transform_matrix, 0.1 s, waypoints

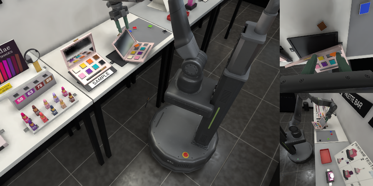R 535 -41 987, -34 11 -93, -29 -96 -1, 50. Camera -49 921 1708, 28 -58 -77, -89 -45 1
matrix: 0.895 -0.286 -0.343 0.535 -0.264 -0.958 0.110 -0.041 -0.360 -0.007 -0.933 0.987; gripper: 0.050

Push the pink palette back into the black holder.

matrix: 0.896 -0.276 -0.348 0.535 -0.256 -0.961 0.103 -0.041 -0.363 -0.003 -0.932 0.988; gripper: 0.010
